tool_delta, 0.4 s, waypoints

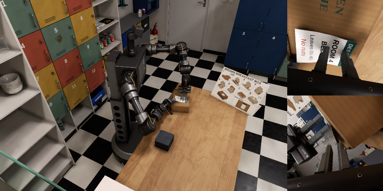R 232 1205 1371, 62 22 75, -42 90 8, 12. L 325 1216 1402, -2 99 -14, 98 0 -20, 26. Base. Camera 1305, -2 64 77, 100 3 0

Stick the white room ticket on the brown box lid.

R561472452473516525537 L500462490501500500500 B500500500
